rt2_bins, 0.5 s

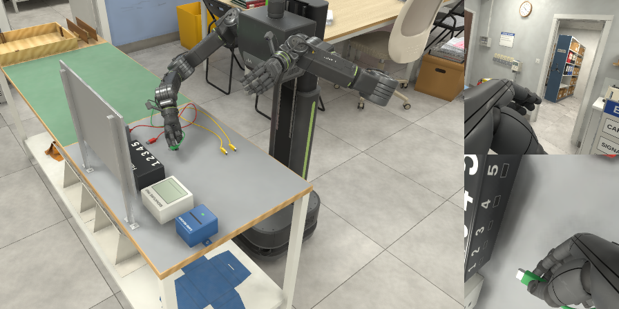R 573 59 66, 30 94 -13, 2 -15 -99, 4, tips 16 38 103, 18 54 106, 3 53 107, -8 32 49, -18 31 46. L 487 340 397, 81 -35 -46, -52 -79 -32, 81, tips 13 10 103, 18 -89 104, 3 -89 105, -11 -90 102, -24 -88 86. Base. Camera 1156 1126 912, -50 -63 -60, -78 62 1

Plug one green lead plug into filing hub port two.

0 145 136 115 126 134 121 255 128 128 128 128 128 128 128 128 128 128 128 128 128 128 128 128 128 128 128 128 128 0 128 128 128 128 128 128 128 128 128 128 128 128 128 128 128 128 128 128
